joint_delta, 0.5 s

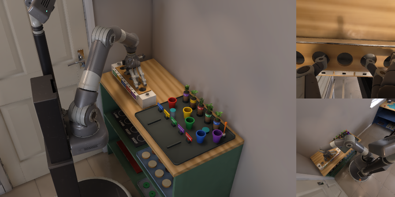R joints -46 36 4 89 -21 64 114, 460 449 87, 0 -1 -100, 16 -99 1, 89, tips 0 -60 176, 30 126 155, 0 52 179, -30 126 155. Torso joints 741. Base. Camera -47 -1231 1309, 27 73 -62, 94 -35 0

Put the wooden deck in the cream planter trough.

R511517507485507517477486t500515499i500500501m500478498r500500501 B500500500
